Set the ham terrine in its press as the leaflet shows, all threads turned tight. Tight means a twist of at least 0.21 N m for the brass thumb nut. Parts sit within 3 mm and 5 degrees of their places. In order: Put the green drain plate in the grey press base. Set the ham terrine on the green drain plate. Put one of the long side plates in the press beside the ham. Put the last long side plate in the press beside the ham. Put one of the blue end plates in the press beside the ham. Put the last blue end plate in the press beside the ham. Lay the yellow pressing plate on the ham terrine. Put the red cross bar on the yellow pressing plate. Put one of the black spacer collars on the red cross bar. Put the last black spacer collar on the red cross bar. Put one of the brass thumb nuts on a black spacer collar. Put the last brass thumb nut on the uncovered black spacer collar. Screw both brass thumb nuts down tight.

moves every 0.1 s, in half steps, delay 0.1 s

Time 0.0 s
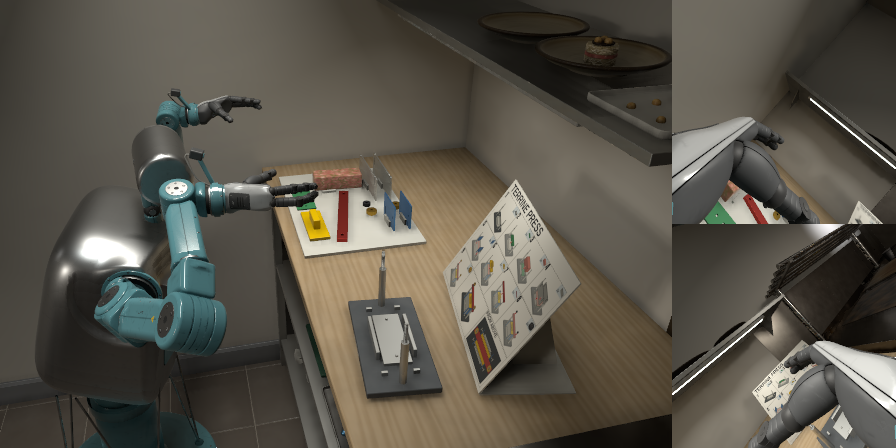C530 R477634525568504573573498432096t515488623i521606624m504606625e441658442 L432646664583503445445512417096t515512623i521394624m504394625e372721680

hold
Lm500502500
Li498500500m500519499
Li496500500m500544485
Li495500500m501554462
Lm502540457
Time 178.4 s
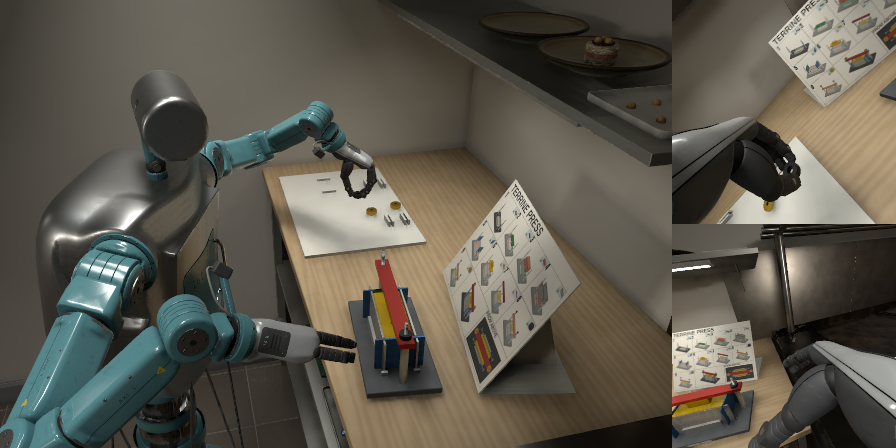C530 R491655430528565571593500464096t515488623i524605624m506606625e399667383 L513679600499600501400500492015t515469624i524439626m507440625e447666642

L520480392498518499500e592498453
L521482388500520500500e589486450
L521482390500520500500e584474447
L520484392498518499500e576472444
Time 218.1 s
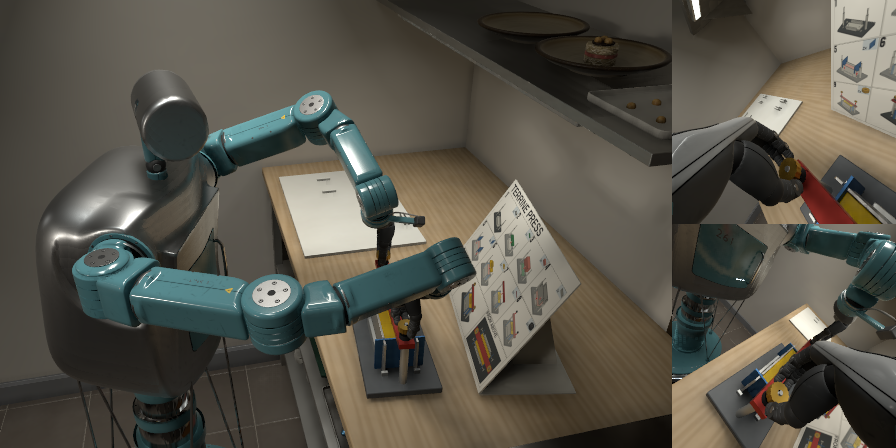C530 R532683474500600500467500594025t515526624i524566625m507566625e478643431 L525683536500600500491500400026t515475624i524434625m506435625e489618572

Rt501509498i499496499 Lm500508498
Rt500509498i499495499m499494498
Li500506498
hold
R501500498500510500500t501512497i499494499m500494498 L502500501500510500500
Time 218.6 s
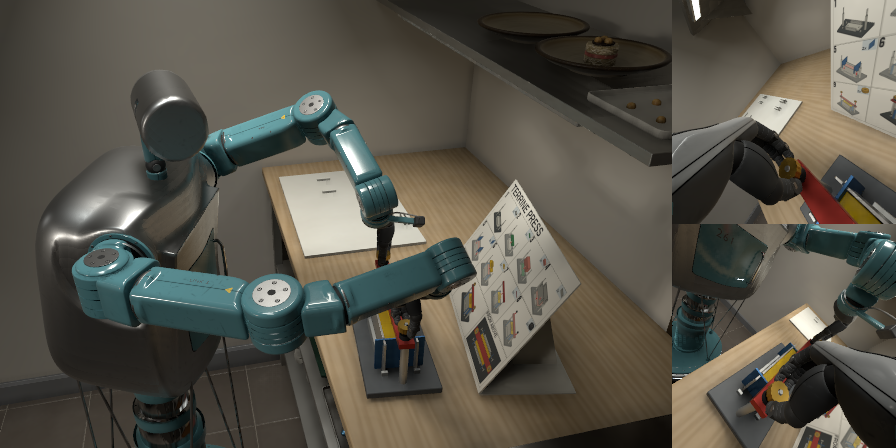C530 R532683474500600500467500594025t515527624i524567625m506566625e478643431 L525683536500600500491500400025t514475624i524435625m507435625e489618572

R501500498500546500500t501513497m500493498 L502500501500546500500
R503500499500584500500i499493498 L502500501500582500500e490476548
R501500498500604500500t500513497 L500500500500602500500
R501500498501608498500 L500500500500606500500e482480577
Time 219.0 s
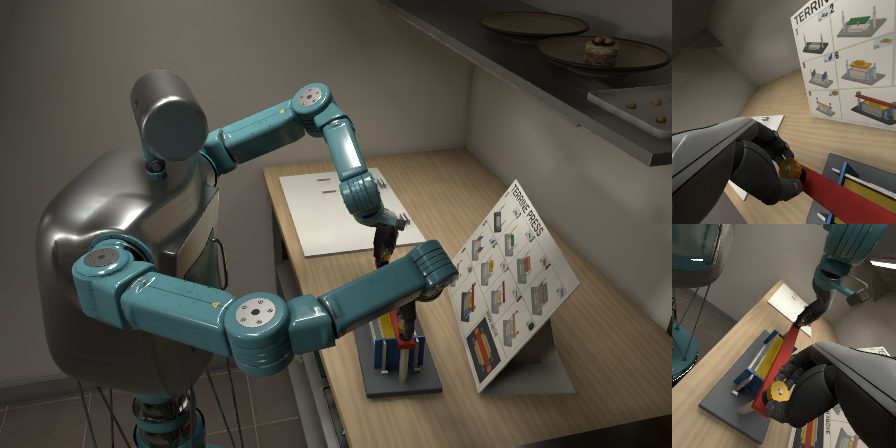C530 R532683474500600499517501599024t516527624i524567625m506566625e471643415 L525683536500600501444501417024t515475624i524435625m507436625e487614581

R502500501503604499500 L500500500499602502500
R501500498503598499500 L500500500501596503500
R501500498503592499500e481456484 L500500500500592500500e477506584
R500500500503590499500e494464500 L500500500500590500500
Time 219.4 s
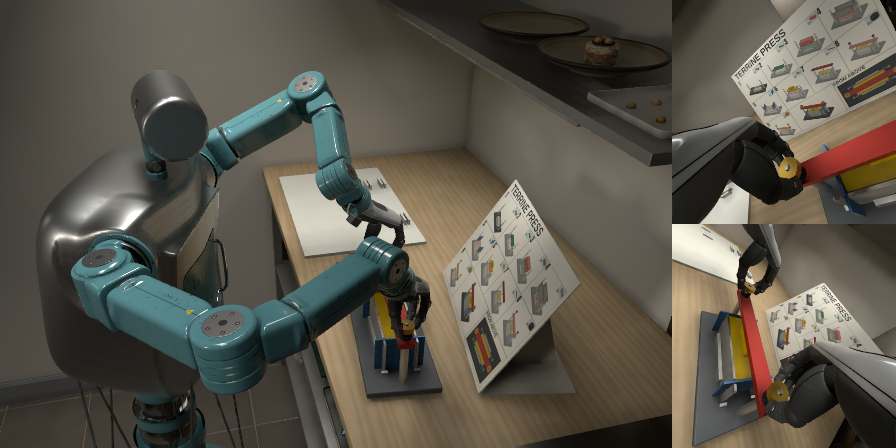C530 R532683474500600499578500563024t515527624i524566625m506566625e464637406 L525683536500600501403500475024t515474624i524434625m507436625e483614598

R502500501502592501500 L500500500499590502500
R503500499500596500500 L500502500499594502500
R503500499500598500500 L497502501499598502500e473530567
R503500499500596500500 L497502501499594502500
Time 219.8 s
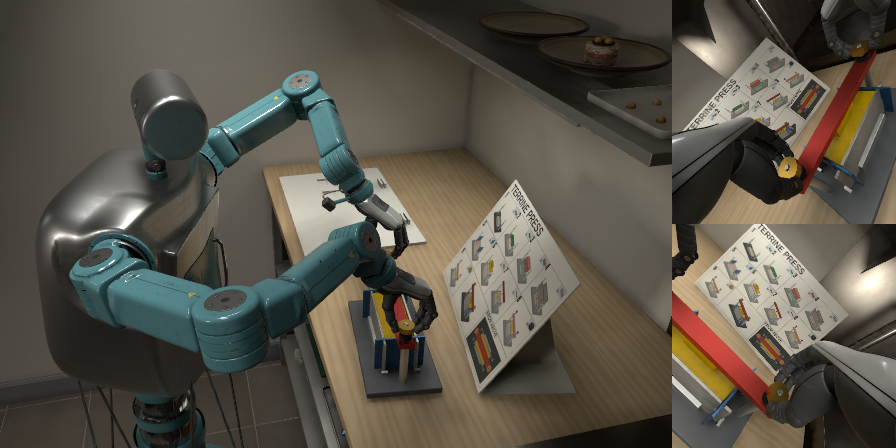C530 R532683474500600500600500499024t515526624i524566625m506565625e467632412 L525683536500600501410500543024t516473624i524433625m507435626e478619614

R501500498500590500500 L498502499499586502500
R501500498500584500500 L500502500499582502500
R501500498500584500500e532490571 L498502499501584503500e515562510
R501500498500588500500 L498502499501586503500t499488497i499508498m499508497e524582499
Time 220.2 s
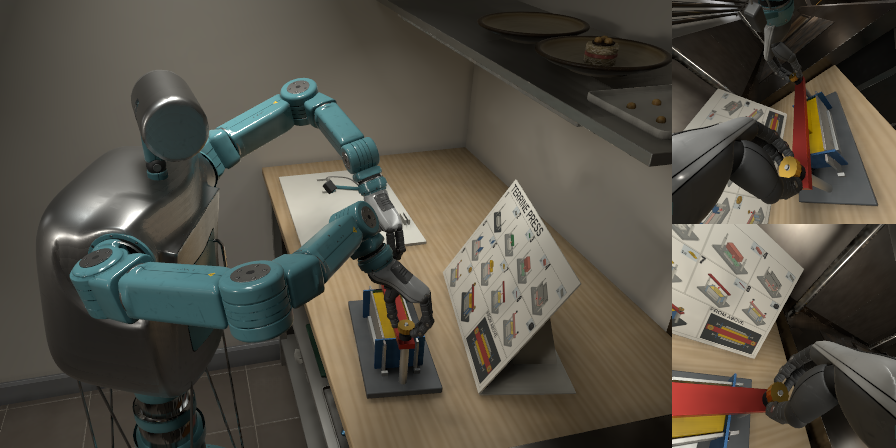C530 R532683474500600501580500440024t515526625i524565625m506565625e474630426 L525683536501600501452499588024t515473624i524433625m507434626e478628619

R502500501500592500500e527494582 L499502502501590503500e532578478
R500502500499600502500e524490596 L499502502501600503500
R500502500499608502500t502510497i499497499m500496498e516482605 L499502502501610503500t499492498i499506499m500506498
R500500500500612500500t501503500i500499500m500499500e511492606 L499502502499612502500t500498500i500502500m500502500
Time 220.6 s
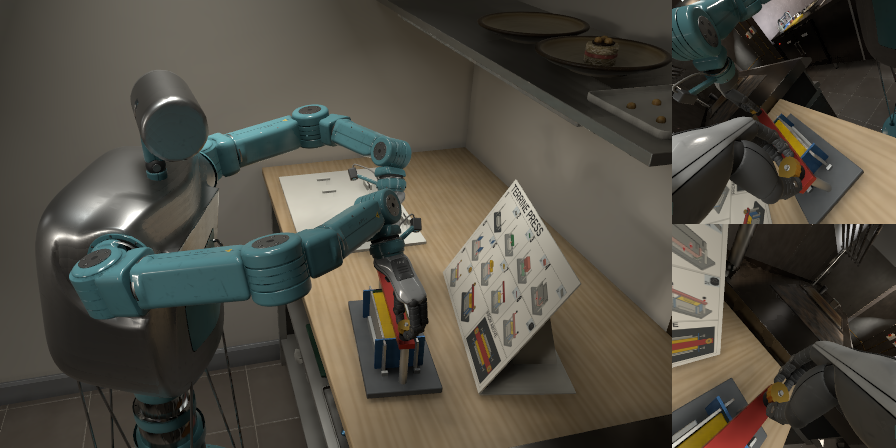C530 R532683474500600500520500402024t514526624i524565625m506565625e479627445 L525683536500600501521499598024t515473624i524433625m506434626e486640610

R500498500500596500500t500499500i500501500m500501500 L497502501499596502500t500501500i500499500m500499500
R502498501500518500500i500502500m500501500e498494521 L499502502502520501500t500501500i500499500m500499500
R502500501500436500500t501499500i500502500m500502500 L500500500503438499500t500502500i500498500m500499500
R497498501498394499500t501498500i500503500m500502500e479450418 L497498501501396498500t500502500i500497500m500498500e457482586
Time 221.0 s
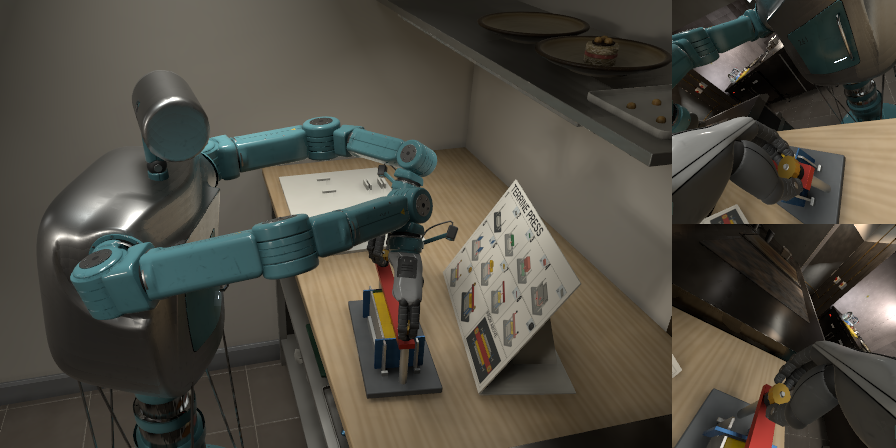C530 R533683474500600500503500400029t514523625i524567625m506568626e479625451 L525684536500600501538499592028t515475624i525431626m506432626e488641606

R497500501500388500500t501496500i500504500m500505500 L500498500501388498500t500504500i500496500m500497500
R498502499500398500500t501497500 L501500498498394499500i500497500m500497499e457458558
R500500500502408501500t501499500i500503501 L499498497496404499500i500499500
R497500501502412501500 L498498499498412499500
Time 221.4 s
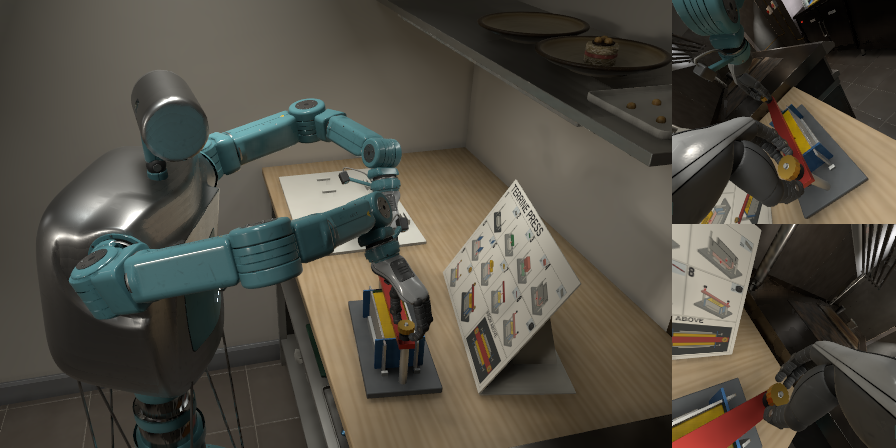C530 R532683474500600500571500430036t515520625i524571625m506572626e473619433 L525683537500600501464499593035t515478624i525428626m506428626e479633619

R500500500500414500500i500501500 L500500500498414499500i499500500
R501500498500416500500 L501500498498414499500m501500500e496456488
R500500500502412501500 L501498498498412499500
R500500500502406501500 L500498500500406500500e517462457
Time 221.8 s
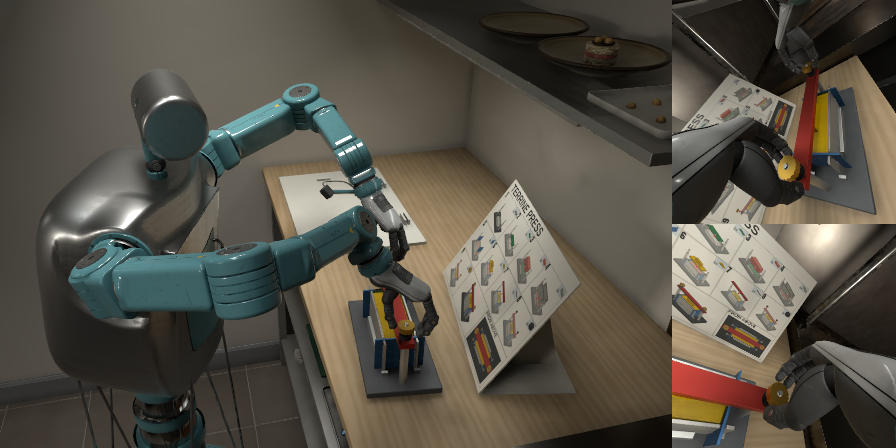C530 R532682474500600500599500487036t515521625i524572625m506572626e467622417 L525683537500600501416499554036t515479624i524428626m506427626e478625617

R501502498500406500500 L501500498500402500500
R503500499500410500500 L503500499499406497500e528470429
R501502498500412500500 L500500500499410497500
R500500500500412500500 L500498500500412500500
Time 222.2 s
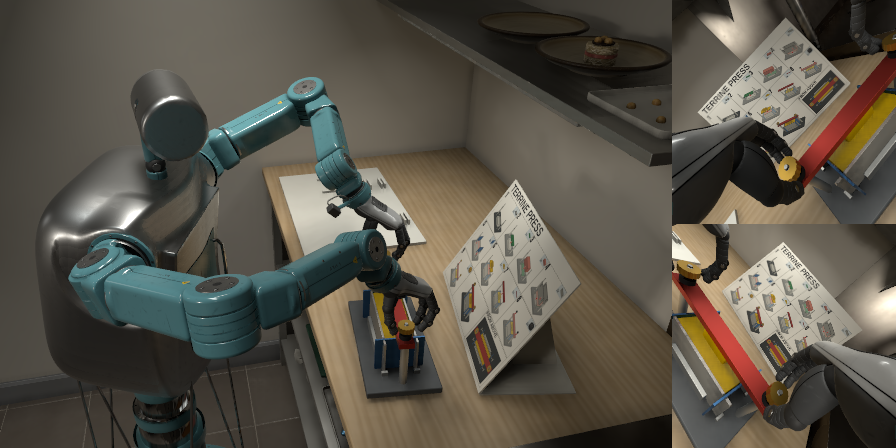C530 R532683474500600500586500551036t515521625i524572625m506572626e463629408 L525683537500600500401501489036t515479624i524427626m507427626e484619604

R502500501500414500500e513558499 L501500498500414500500e525486417
R502500501500412500500e527576517 L501500498500414500500
R500502500500404500500 L500500500500406500500
R499502497500396500500t500504500i500498500m500497500 L500500500500398500500t500497500i500503500m500504500e513498413
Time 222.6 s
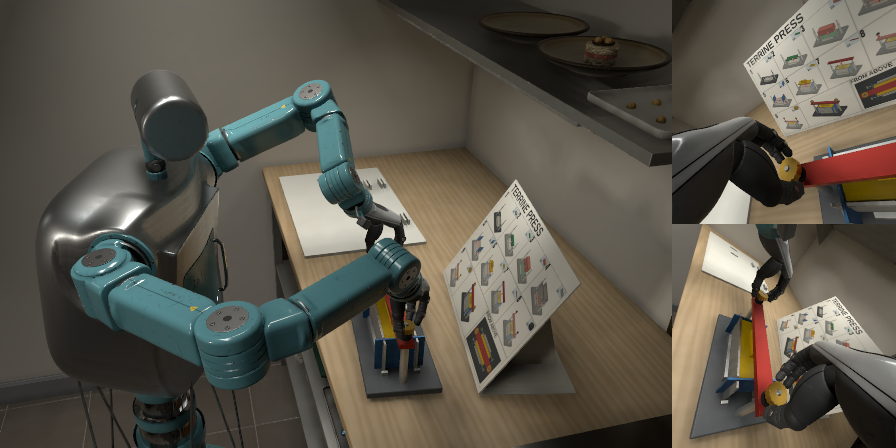C530 R532683474499600500537500593036t515521625i524572625m506572626e468642411 L525683536500600500428500430036t515479624i524427626m507427626e488618587

R500502500498394499500t500506500i500496500m500494500 L500502500500394500500t500495500i500505500m500506500e508498417
R499500502499398497500t500506500i500496500 L500500500501398498500t500495500i500505500m500506500e506506427
R499500502500428500500t500505500i500496500m500494500 L500500500501432498500t501500500i500506500m500506500
Rt500500499i500495500m500500499 L500500500500472500500t501501500i500506500m500506500
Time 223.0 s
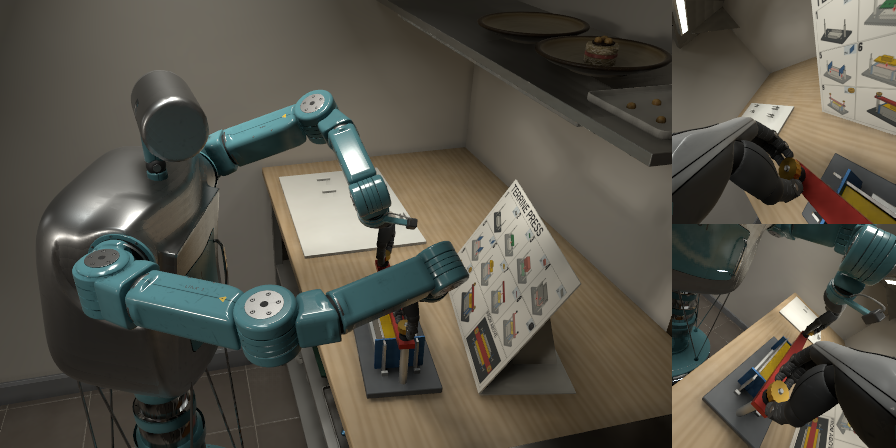C530 R532683474500600501470499596027t515526625i524568625m506567626e477644429 L525683536500600501488501401028t514476625i524433626m507434626e490619573

R500500500498494499500t500503499i500499500m500499499 Li500506500m500501500
Rt500509498i499498499m500496498 Lt500497500i500501500m500502499
R501500498498504499500t501511498i499497499m500495499 L501500498500504500500t500491498i499503499m499504498
R501500498498536499500t501511498m500495499 L500500500500536500500t501486497i499506498m499508497e493482517
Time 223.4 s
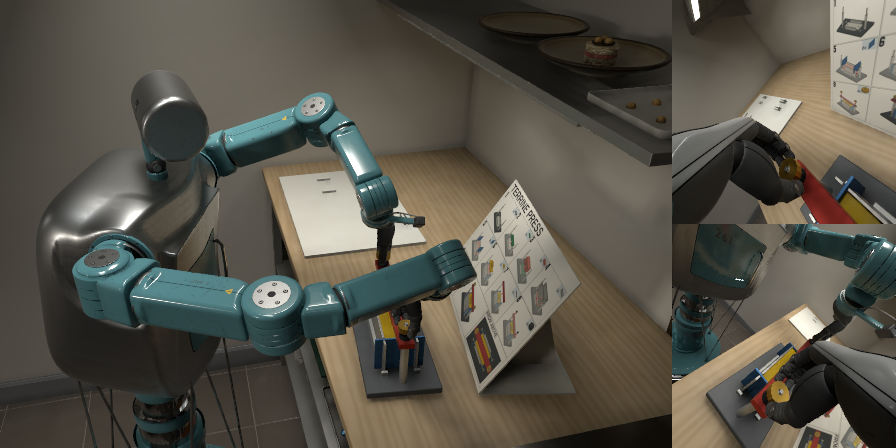C530 R532683474500600500469500595026t515527624i524568625m506566625e478643430 L525683536500600501490501401026t515476625i524435626m507435626e490619572

R501500498498578499500t501511498i500495499 L500500500500578500500t501489498m500507498
R499500497500602500500t501511497m500494498 L500500500500602500500m500506498
R500500500501608498500t501512497i499494499 L500500500500608500500t500489498i499506498e482478577
R500500500501606498500t502514496i499493498m500492497 L500500500500604500500t500487497i499507498m500507497
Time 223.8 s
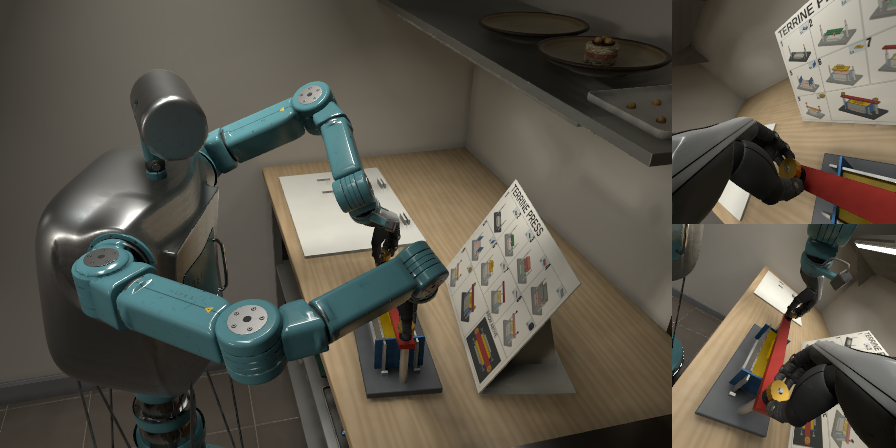C530 R532683474500600499533501594025t515527624i524568625m506566625e468643412 L525684536500600501431501428024t516475625i524436626m506436626e487614584

R500498500503598499500e463462457 L498500499499596502500t500486496i499508497
R500498500503592499500 L500500500499592502500m500508497
R499498502502592501500 L500500500500592500500
R499498502502592501500 L497500501500590500500i498508498e474522582
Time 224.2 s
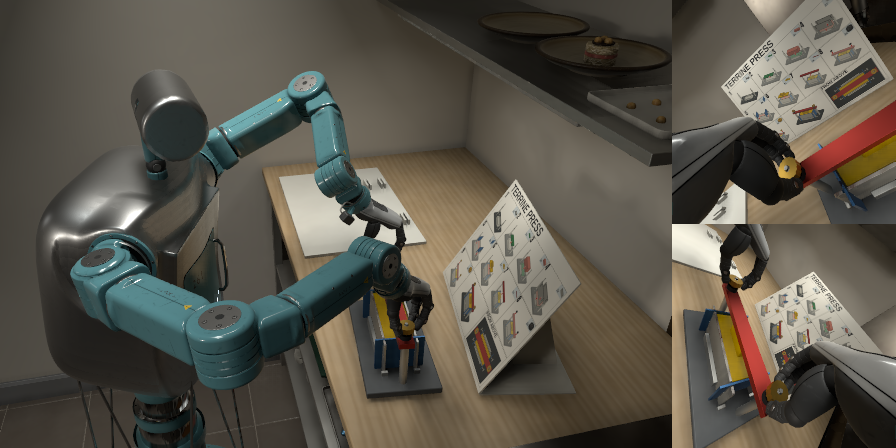C530 R532683474500600499586501551024t515527624i524567625m507566625e463635407 L525684536500600501401500490024t516475624i525436625m507436626e483616602

R501498503502594501500e517482526 L497500501499592502500
R502498501501598498500 L497500501499596502500
R502498501501598498500 L499500502499594502500
R502498501500592500500e536478566 L499500502499588502500
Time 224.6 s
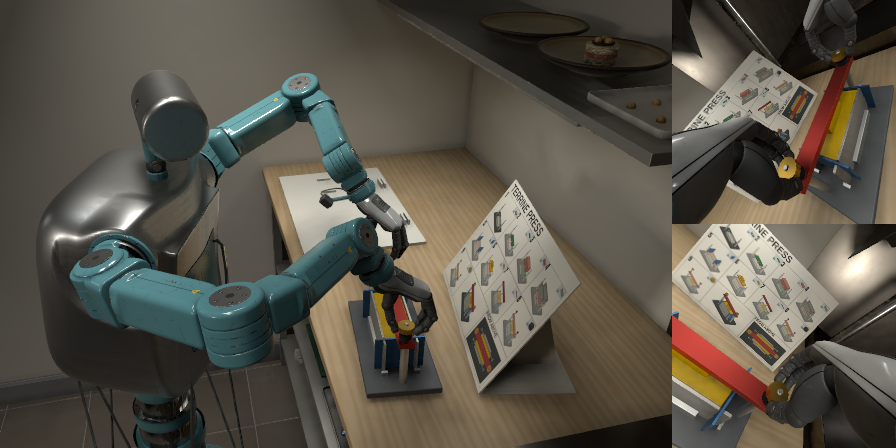C530 R532683474500600500599500485024t514526624i524566625m506565625e468631414 L525684536501600501417500555024t516474624i524435626m507435626e477622616

R502498501500586500500 L499500502499584502500
R502498501498584499500 L499500502499582502500e510554513
R502498501500586500500 L499500502500584504500e522578500
R502498501499590502500e530498581 L499500502500588504500e528578483
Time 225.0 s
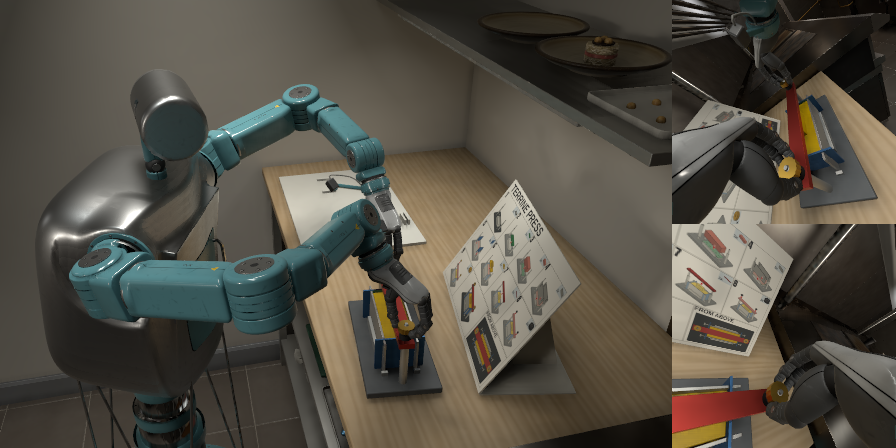C530 R532683474501600501572500430025t514526624i524566625m506565625e475629429 L525684536501600501464500593024t516474624i524435626m507435626e479632619

R502500501499600502500e525492594 L499500504500598504500
R502500501499608502500t504513497i499497499m500495498e518480606 L499500504501606503500t499490498i499508498m500507497
R503500499500612500500t502505499i500499500m500498499e512484610 L499500502501610503500t500496499i499503499m500503499
R502498501500606500500t501500500i500501500m500501500 L501500503501606503500t500501500i500499500m500500499
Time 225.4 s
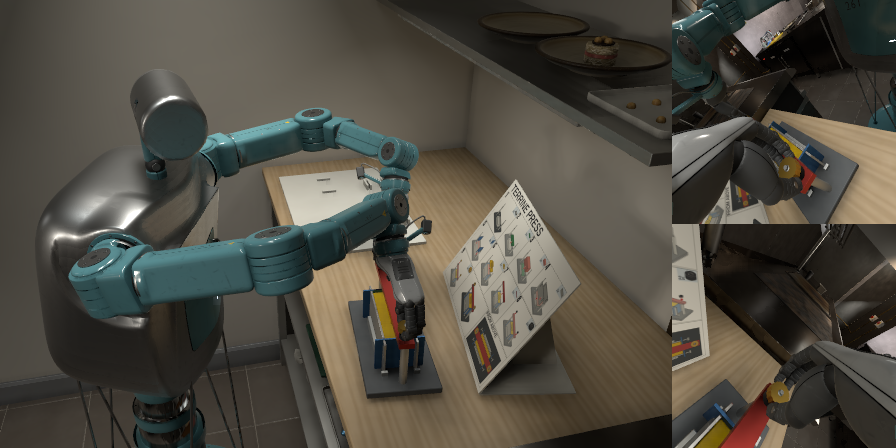C530 R532683474500600500504500400025t513525624i524566625m506565625e479627449 L525684536502600500537499593025t515474624i524435626m507434626e487641607

R502498501500538500500t500499500i500501500m500501500 L501500503500538504500t501501500i500499500m500499500
R500500500499452502500t501499500i500502500m500501500e493476465 L499500502501450503500t500502500i500499500m500499500
R497498501499402502500t500498500i500503500m500502500 L497500503503400499500t500503500i500498500m500498500
R497498503500390500500t500497500i500504500m500504500 L497500501501388498500t500505500i499495499m500495499
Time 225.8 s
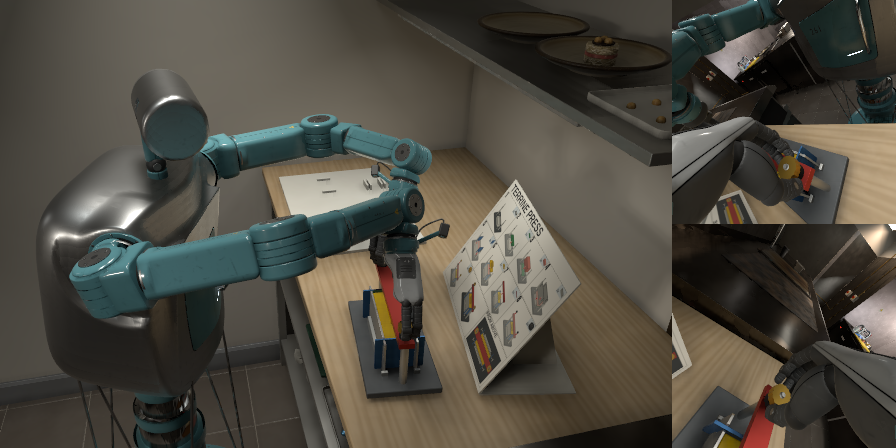C530 R532683474500600500519500402030t514523625i524568625m507568625e478624447 L525683537501600502524498597030t515476624i525431626m507430627e486640610

R499502502502396501500i500502500m500503500 L503500499498392499500t500503500i499495499m500495499e456466566
R500502500499404502500i500501500m500503500 L501500498496402500500i499497500
R497500501500410500500t501500500i500501501 L498498499496410500500m500500499
R497498501500414500500 L498498499498412499500i500501500m500501500e486458509
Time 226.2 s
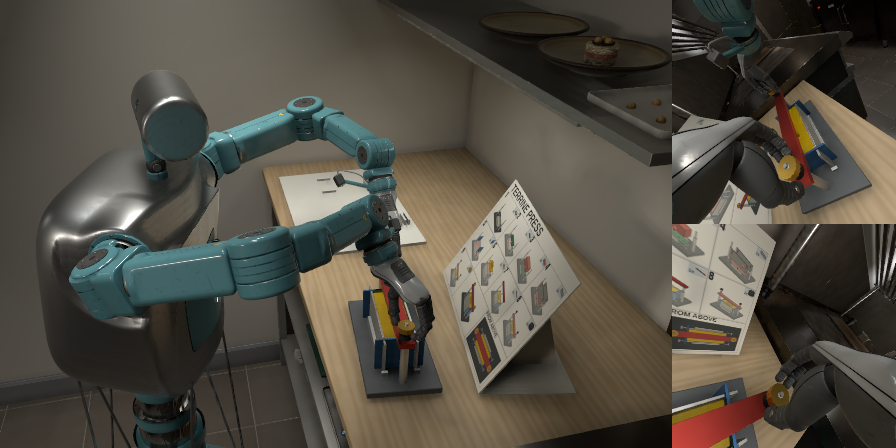C530 R532683474500600500580500440036t514520625i524571625m507572625e473621429 L525684537500600501453499588037t515479624i524427626m507426625e478633620

R498500499502414501500t501501500i500501500 L500500500500412500500e492448493
R500502500502410501500i500501500 L501500498498410499500m500501500
R501502498500406500500e467524433 L501500498498404499500
R501500498500406500500 L501498498498402499500
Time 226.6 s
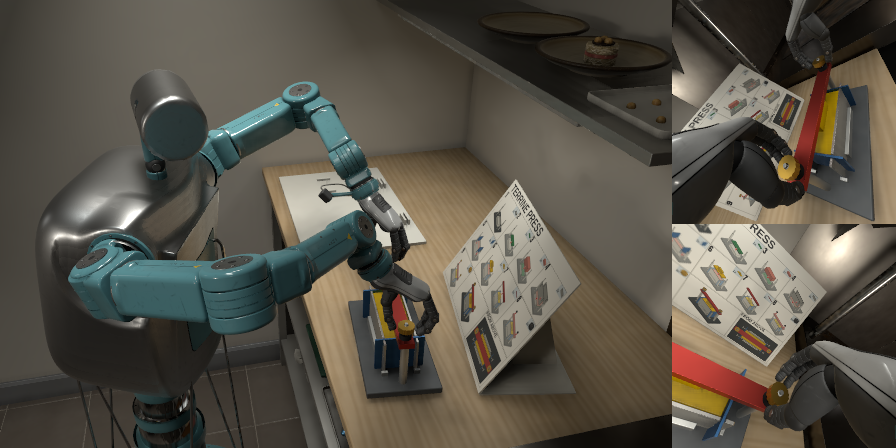C530 R532683474500600500600500501036t514521625i524572625m507572625e466624414 L525684536500600501409499541036t515479624i524428625m507427625e479625615

R500500500500408500500 L500498500500406500500e529472432
R500500500500410500500 L503500499500410500500
R501502498500412500500 L503500499501412498500
R503502499500412500500e513556499 L500500500500412500500e525482417
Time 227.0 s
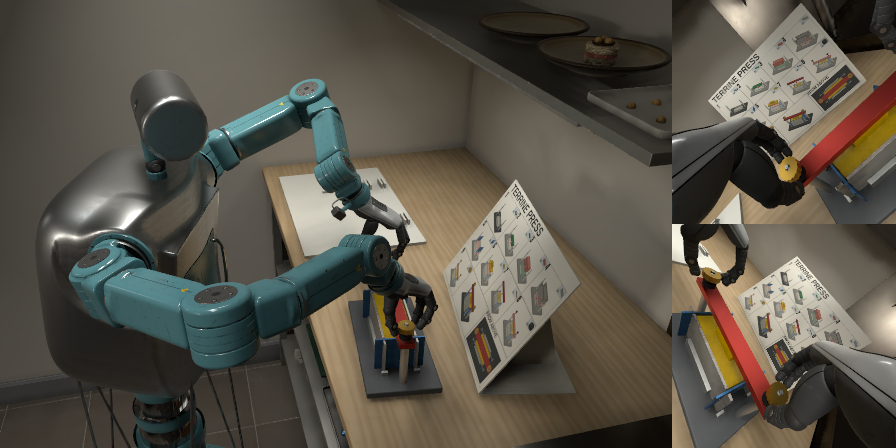C530 R532683474500600500578500562036t514521625i524572626m507572625e463632407 L525684536500600500403500475036t515479624i524428625m507428625e485620601

R502500501500410500500t501504500i500496500m500497500e527576517 L500500500500410500500t500498500i500503500m500503500
R500502500499400502500t501506500i500494500m500495500e539576542 L500500500500400500500t500496500i500505500m500505500
R498502499500400500500m500495500 L498502499500402500500i500505500m500505500e513494415
R499500502501436498500t500505500i500499500m500495500 L501500498501438498500t500497500i500505500m500505500
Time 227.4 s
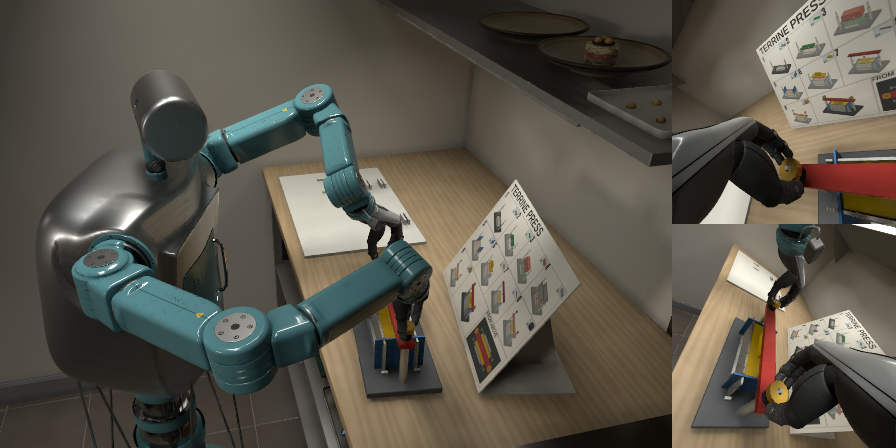C530 R532683474499600500520500598027t515526625i524568626m507568625e470645414 L525684536499600500442500419029t515477624i524432625m507432625e489618583

Rt500501500i500498500m500499500 L500498500501478498500t500502500i500505500m500505500
R497500501498496499500t500507498i499496499m500498499 Li500505500m499500500
Rt500512497i499493498m500496498 Lt500497500i500501500m500501500
Ri499495498 Lt500490499i499503499m500503499
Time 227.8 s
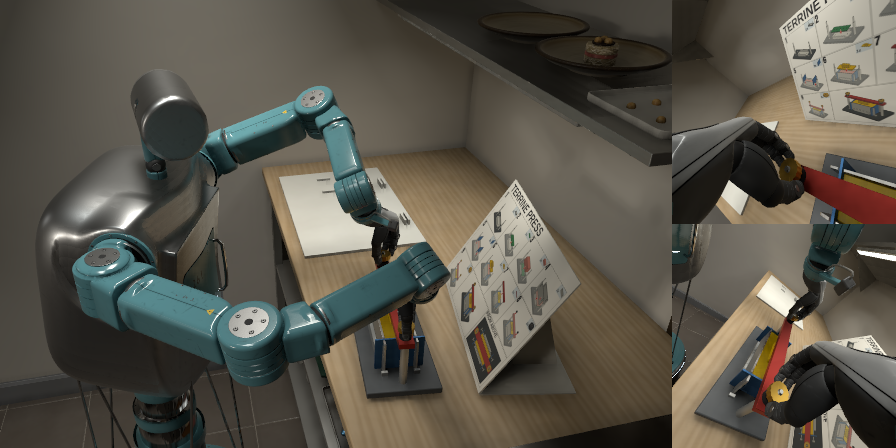C530 R532683474500600500510500600026t515526625i524567625m506567625e471645417 L525684537500600501450501413028t515478624i524435626m506434625e489618580

R500500500500510500500t501512497i500494499m500495499 L498500499500510500500t501489498i499504498m500504498
R503500499500550500500 L500500500500548500500t500493498e491488533
R501500498498588499500t501512497i499494499 L500500500499586502500t500492498i499506498
R500500500500600500500t501512497m499495498 L500500500500600500500i499505499
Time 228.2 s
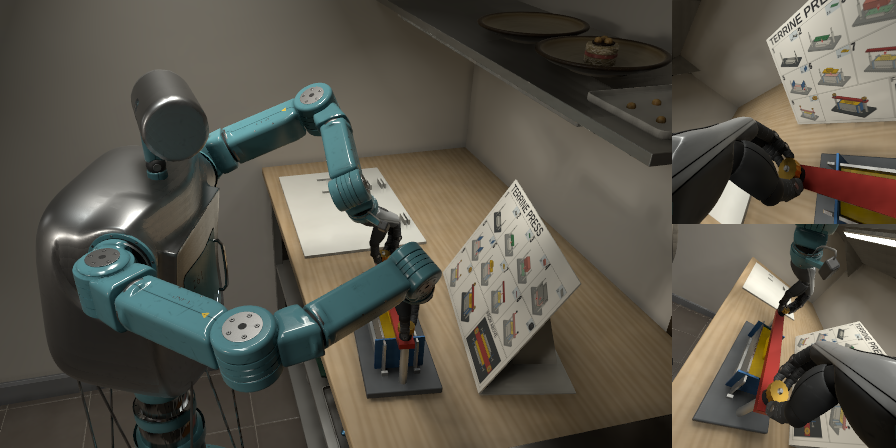C530 R532683474500600499542501591025t515527624i525567626m507567626e467643410 L525684536500600501425500434025t516475624i524435625m506435625e488616587

R499500502502598501500t501513497i498492498m499494498 L500500500500598500500t500491498i499506498m500504498e477500585
R500500500502596501500t502515496m500494497 L500500500500596500500t500489498i499507498m500505499
R502500501500594500500m500494498e502484505 L499500502499596502500t500488497i499508498m500505498
R502500501500596500500 L499500502499596502500
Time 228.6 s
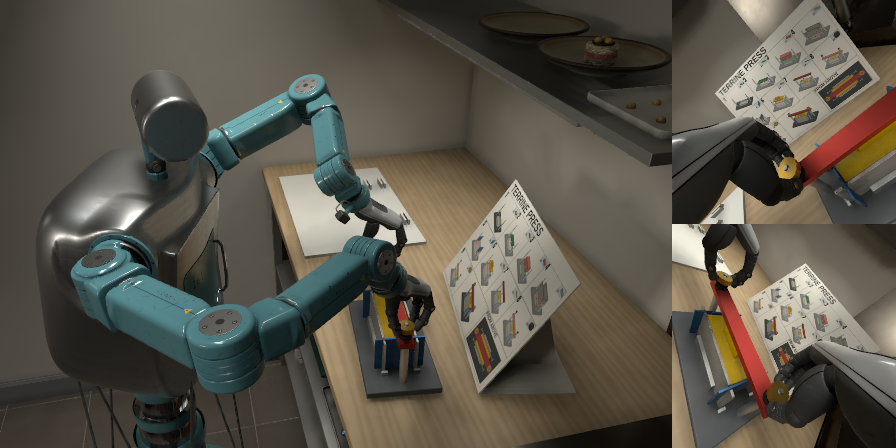C530 R532683474499600499590501543024t514527624i524566626m506566625e464638407 L525684536500600501400500499024t516474624i524434625m506435625e482618605

R502500501501598498500 L497500501499598502500m500506498
R502498501501600498500 L497500501499598502500t499489498e472524560
R502498501500594500500 L499500502499592502500
R503498499500588500500e536484566 L500500500500586500500
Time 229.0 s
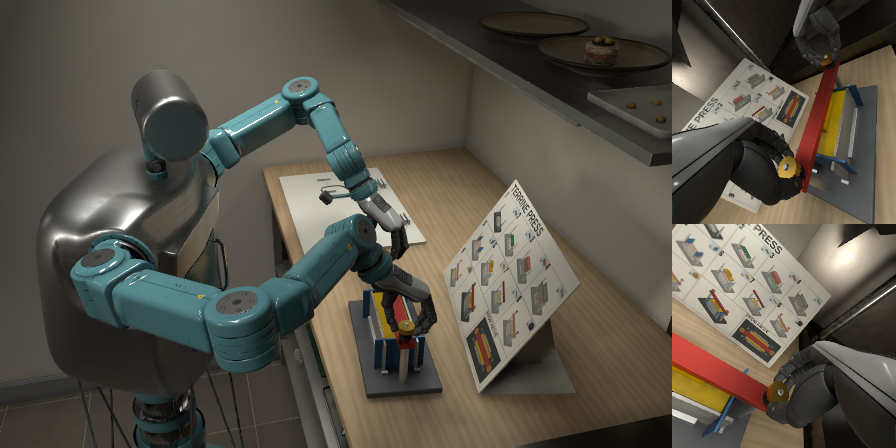C530 R532683474500600500597500474024t514526624i524566625m506566625e470635416 L525684536500600501423499564024t516473624i524434626m506434625e477624618

R503500499500584500500e533482569 L500500500500582500500
R503500499498586499500 L499500502499584502500
R503500499499588502500e528488580 L499500502499586502500e528586490
R502500501499594502500t504516496e523470593 L499500502499594502500
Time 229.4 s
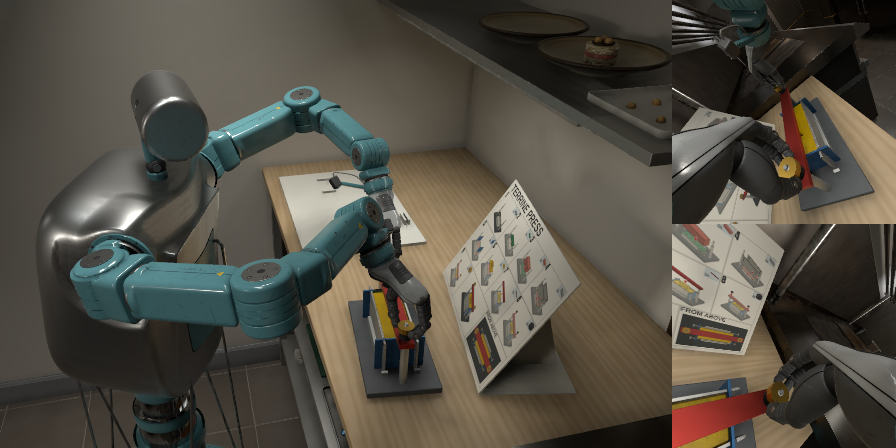C530 R532683474500600500564500423024t513526624i524565625m506566625e477632431 L525684536501600501474499596024t515474624i524434625m506434625e480635618

R501500498499604502500e517460604 L500502504500604504500
R501500498500612500500t503508498i499497499m500497499e512472610 L499500502501610503500t500495499i499504499m500504499
R503498499500612500500t499500500i500499500m501500500e511502608 L499500502499612502500t500501500i500501500m500501500
R502498501500570500500t500499500i500501500m500501500 L499500502499570502500i500499500m500499500
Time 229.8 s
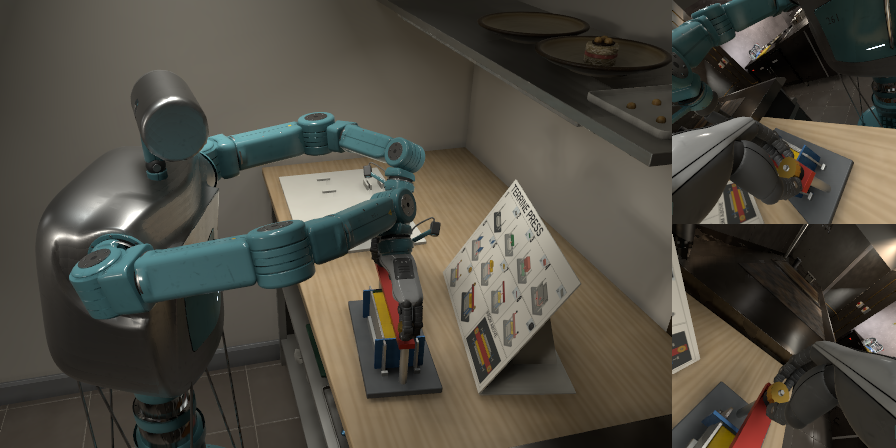C530 R532683474500600500491500400026t513525624i524565625m506566625e479628453 L525684536500600500549500587025t515474624i524433626m506433626e489642603

R500500500500488500500t500499500i500502500m500502500 L499502502502488501500t500502500i500499500m500499500
R497500501500422500500t501498500i500503500m500502500 L499500502503420499500t500502500i500498500m500498500
R497498501500394500500t501498500i500504500m500503500e477456413 L499500502501392498500t500503500i500498500m500498500
R499500502500390500500t501497500i500505500m500504500 L500500500498388499500t500503500i500496499m500497499
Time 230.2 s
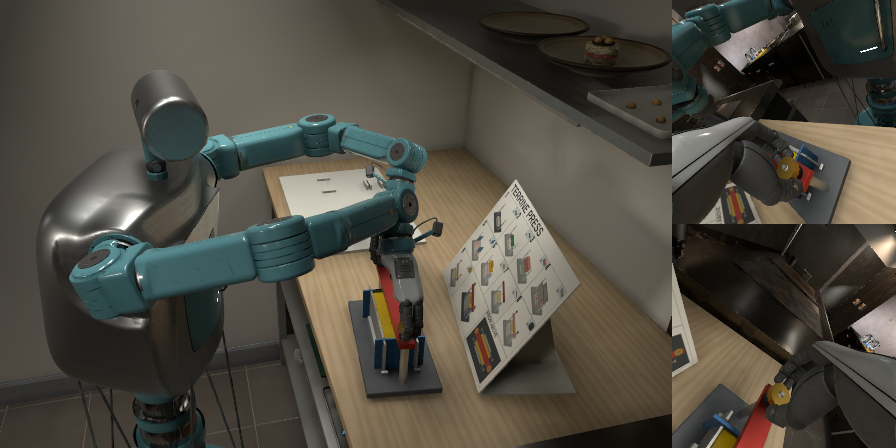C530 R532683474501600500528499404031t513522624i524568625m506569625e477623444 L525684537500600502514498599031t515477624i524431626m506430626e485641612

R499502502501398503500t501498500i500504500 L501498498498396499500
R497500501501406503500t501499500 L501496498498404499500
R498500499500410500500t501500500 L501498498498408499500m500499500
R500500500500410500500 L498500499498408499500
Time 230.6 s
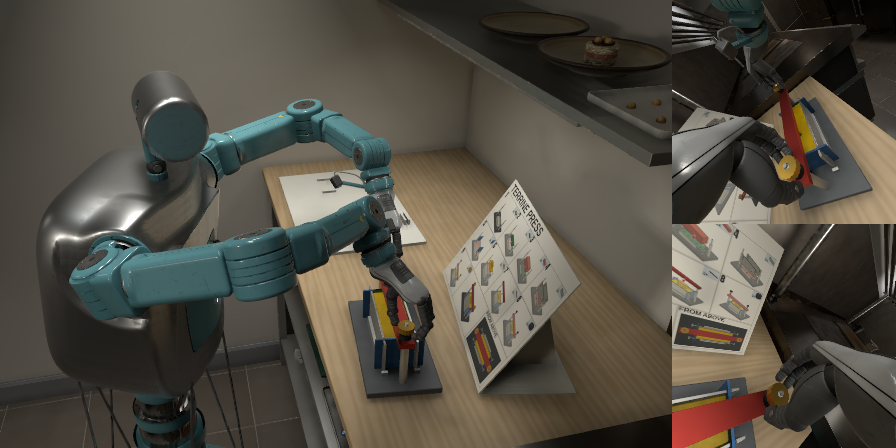C530 R532683474500600500584500446036t514521624i524572625m506572625e472621427 L525684537500600502445498584035t515478624i524428625m506428625e479635620

R500500500500408500500 L499500497498408499500
R500500500502402501500e464520428 L501500498499402497500
R499502497502400501500 L503498499499398497500
R499500497500404500500 L503498499499402497500
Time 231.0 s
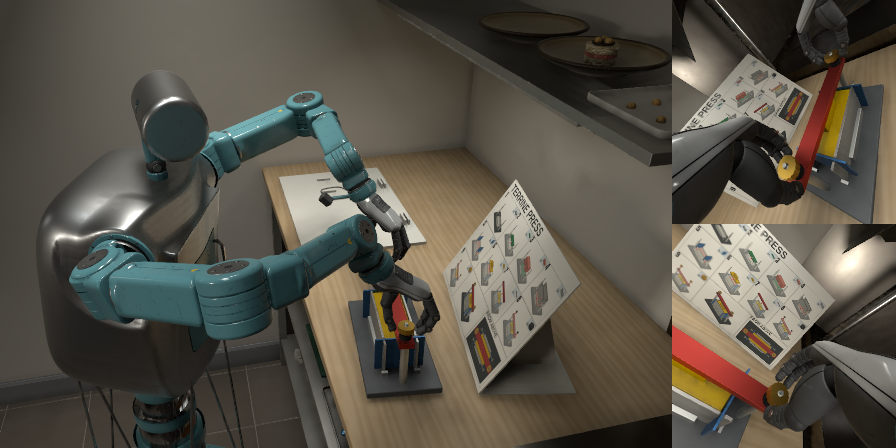C530 R532683474500600500599500515036t515521624i524572625m506572625e464625412 L525684536500600501404500528036t515478624i524427625m506428625e482630614

R501502498500410500500 L500500500500408500500
R504500501500412500500 L502500501500412500500
R502500501500414500500 L500500500500412500500e529490421
R502500501500412500500t500503500i500498500m500498500e522572511 L500502500500410500500t500498500i499501500m500502500e525486417
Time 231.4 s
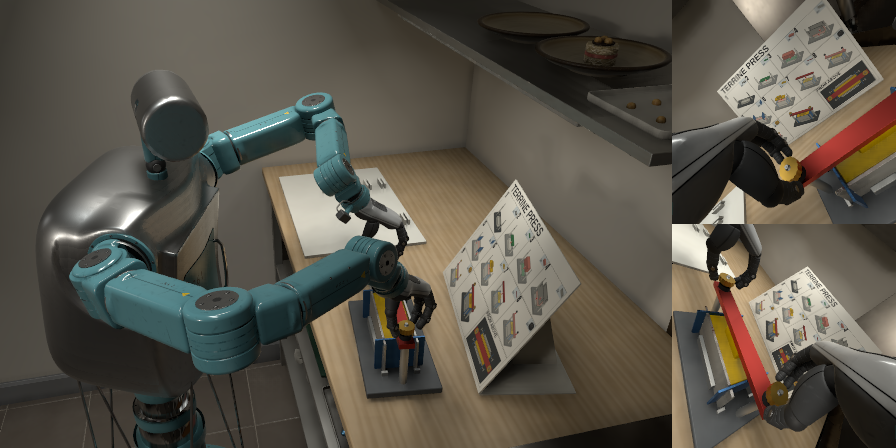C530 R532683474500600500570500571036t515521624i524572625m506572625e463633407 L525684537500600500407500464036t515478624i524427625m506428625e488628599

R501502498500402500500t500506500i500495500m500495500e538584535 L499502497500402500500t500495500i499504500m500505500e514466406
R499504497500396500500m500495500 L501502498500398500500e503448402
R497500501500428500500t500505500i500495500m500495500 L500498500501430498500t500496500i500503500m500505500e497460432
R499500502500470500500t500505500i500499500m500495500 L499496502501472498500t500501500i500503500m500505500
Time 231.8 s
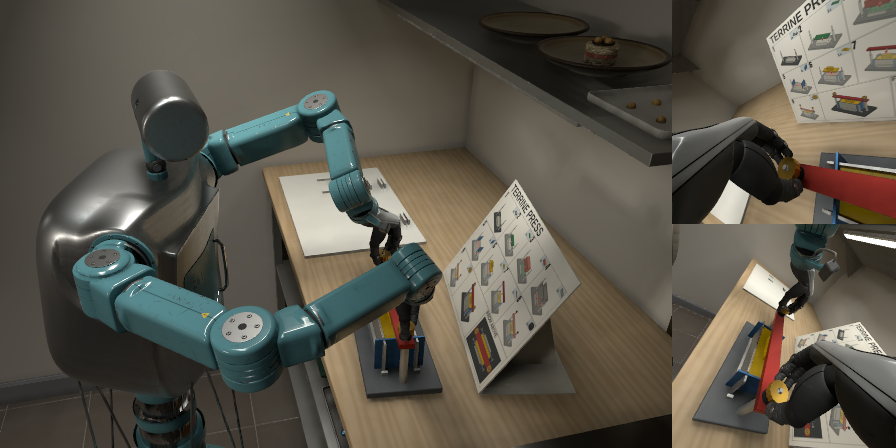C530 R532683474499600501513499599027t515526625i524568626m506567626e471645416 L525684536500600501448501415028t514475624i523431625m506433625e490620582

Rt500502500i500498500m500499500 L499498502i500503500m500505500
R500500500t501507498i499496499m500497498 Li500503501m500499500
R500500500498504499500t501511497i499494499m500496498 L501502498499506502500i500504501
R500500500498538499500 L500500500499538502500t501496499i500500499m500503499e491484522
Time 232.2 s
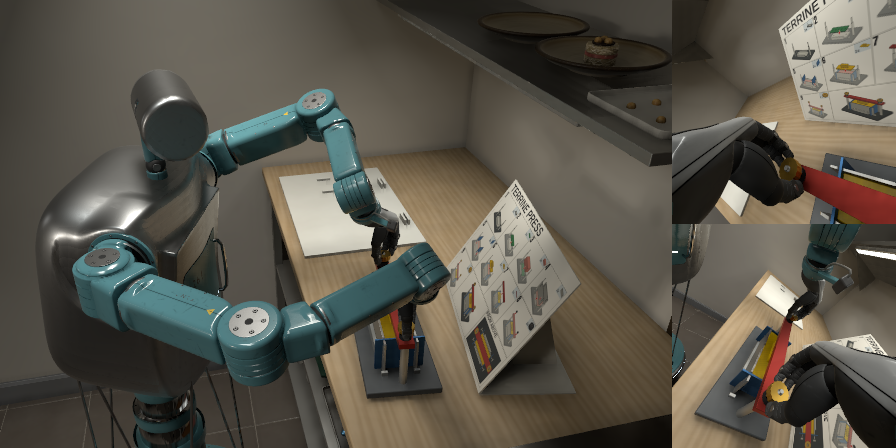C530 R532683474500600500512500599025t515527624i524567626m506566625e471645416 L525684536500600501448501414028t515477624i524434626m506434625e490620581

R500500500498578499500t501512497i499494498m500494498 L500500500500578500500t501491498i500502498m500506498
R500500500501596498500 L500500500500596500500t501489498i500503498m500507498e480488576
R500500500501598498500t501513497i499493498 L500500500499598502500t500489498
R500500500502596501500t501515496i499492498m500493498 L500500500500596500500t499488497i499505499m500507497e473504588
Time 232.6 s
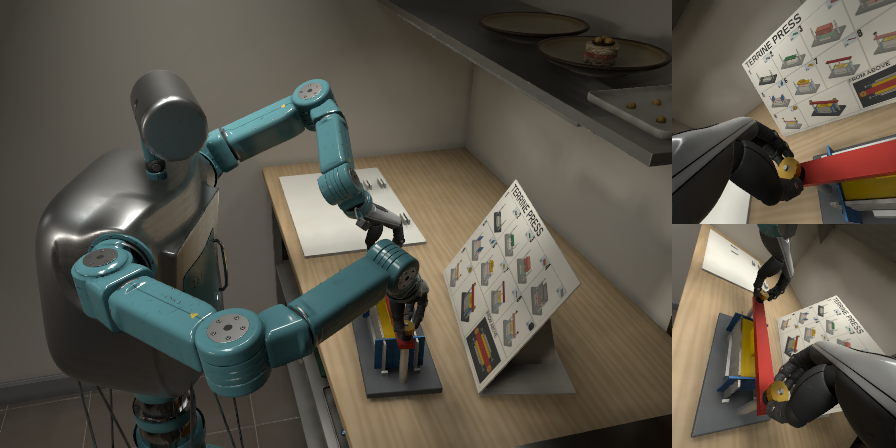C530 R532683474500600499567501574024t515527624i524567625m506566625e464640407 L525684536500600501408500461025t516475624i524434625m507435625e486617595

R500500500502596501500e499482502 L499500502500594500500t499488497
R502500501500596500500 L499498502499594502500t499487497m499508497
R502500501501598498500t502515496 L500500500499596502500
R502498501501600498500 L499500502499598502500i499506499
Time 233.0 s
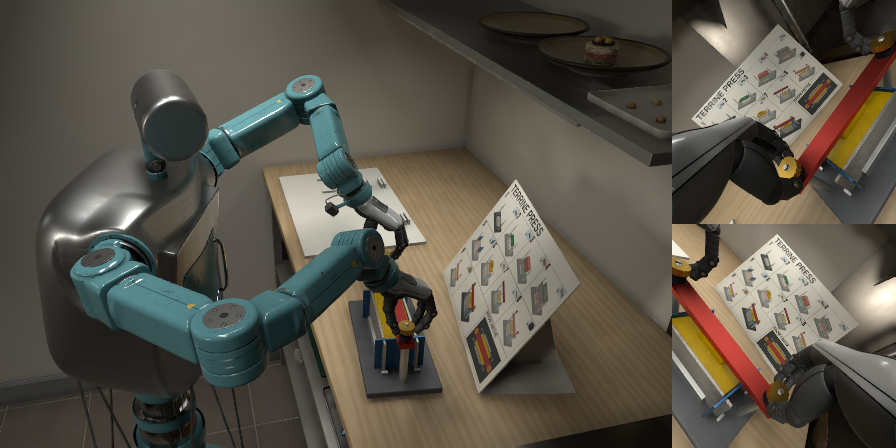C530 R532683474500600500599500513024t514527624i524566625m506565625e466636410 L525684536500600501405500530024t516474624i524434625m506435625e480622612

R503498499501596498500 L499500502499594502500e478522543
R503500499500588500500 L500500500499586502500
R503500499500584500500e533486567 L500500500500582500500
R502500501500586500500 L500500500499584502500e513562505
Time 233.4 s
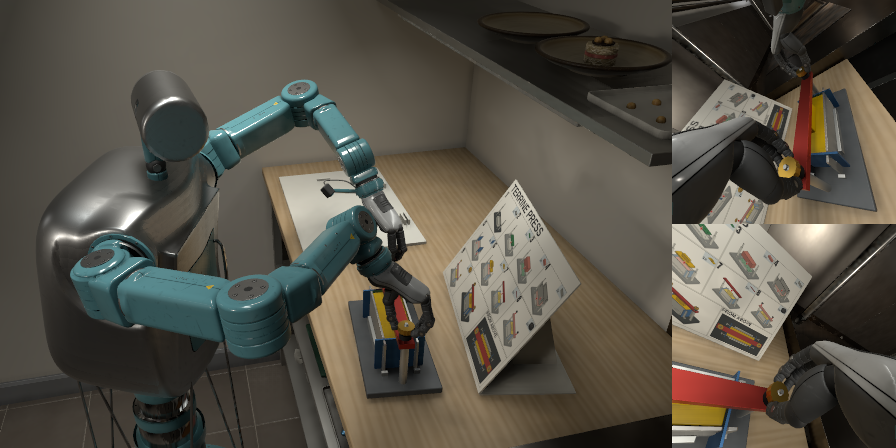C530 R532683474500600500587500450024t514526624i524565625m506565625e473634422 L525684536501600501442500582024t516473624i524434625m506435625e477627619

R502500501500590500500e530488581 L500500500499588502500e525580493
R502500501499596502500e523474589 L499500502501594503500
R501500498499604502500e517462602 L499500502502604501500t498488497
R501500498500610500500t503510498i499497499m500496498e514468611 L499500502500612500500t499493498i500504499m500506498
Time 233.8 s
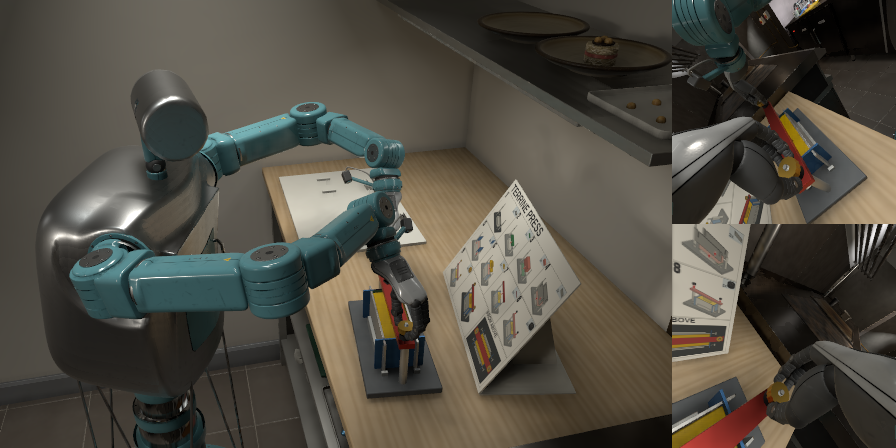C530 R532683474500600500535500406024t513526624i524565625m506565625e478628441 L525684536500600501507499600024t515473624i524434625m506434625e484639614

R503500499500612500500t500502500i500499500m500499500e509496607 L499500502499612502500t500499500i500501500m500501500
R502498501500586500500t500499500i500501500m500501500 L500500500502584501500t501501500i500499500m500500499
R502498501500506500500t501499500i500502500m500502500 L500500500502504501500t501502500i500498500m500499500
R500500500502430501500t501499500i500503500m500502500e491466442 L499500502503430499500t500502500i500498500m500498500
